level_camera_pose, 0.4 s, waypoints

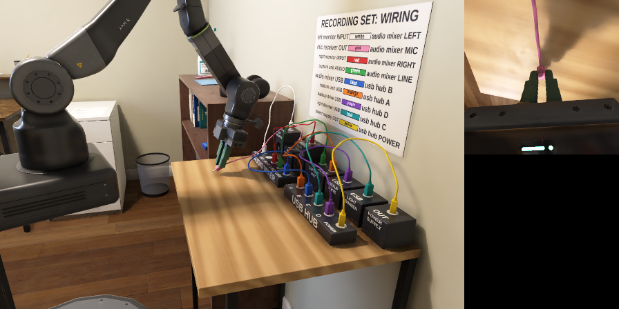R -34 354 919, -30 95 -3, 51 13 -85, 11. Base. Camera 1153, 0 34 94, 100 0 0
R492589480470595497551513415011 B500500500

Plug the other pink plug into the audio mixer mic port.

R495582484513595528562515423000
